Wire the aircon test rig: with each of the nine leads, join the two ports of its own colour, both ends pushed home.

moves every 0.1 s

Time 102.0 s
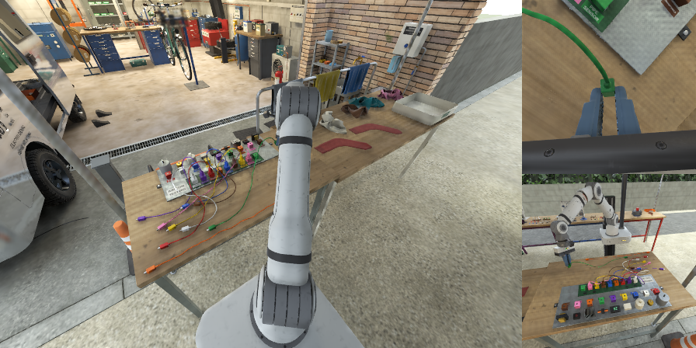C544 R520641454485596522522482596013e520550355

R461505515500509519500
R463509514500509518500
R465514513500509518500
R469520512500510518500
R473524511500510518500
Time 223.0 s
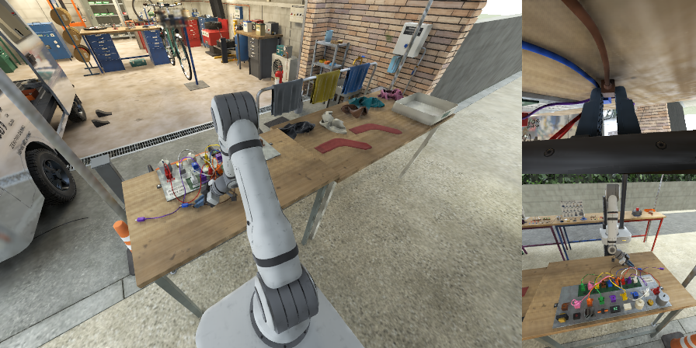C544 R425673383422562491512500401013e485551351

R503467503504497497500
R506460506507494493500
R509452512510491490500
R513450518511490489500
R518452526512489489500
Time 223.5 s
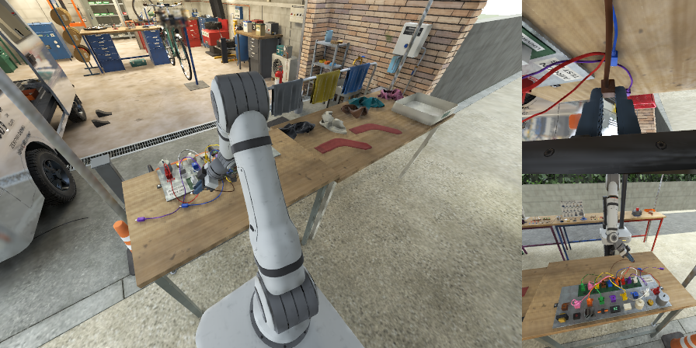C544 R428655386430571491521509403013e490537337

R523458534512489489500
R527466541512489488500
R530473545512489488500
R532481548512490488500
R533488550512490488500
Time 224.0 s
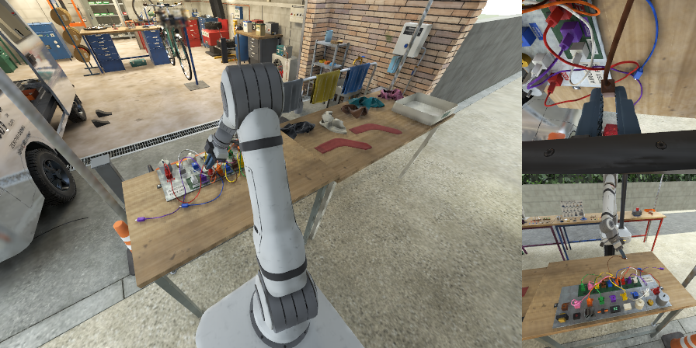C544 R443635408449586496544522413013e495534335

R534494551513489488500
R534497552513489489500
R535498552513490489500
R535498553512490488500
R535498553512490488500
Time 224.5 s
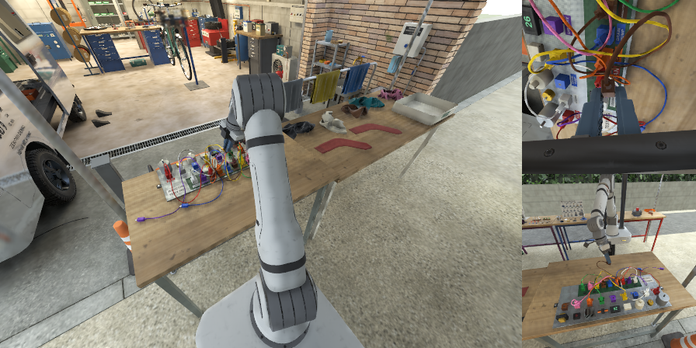C544 R461633434467594508564528429013e498541345

R534498553512489488500
R534498553513489488500
R534498553513489488500
R534498553513490488500
R534498553513490488500
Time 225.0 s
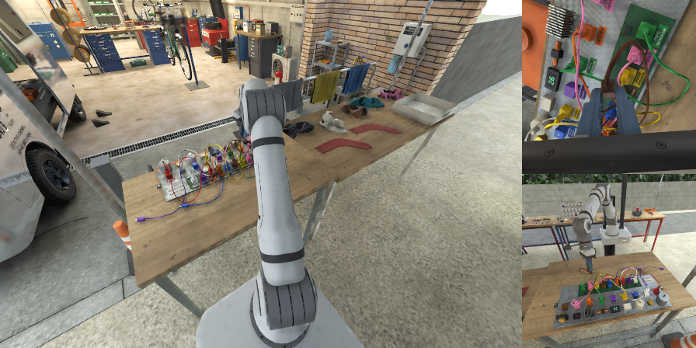C544 R479632460485596524582526448013e501553357

R533498554513489488500
R533499554513489488500
R532504554513489489500
R529512553513489489500
R523525548513489488500
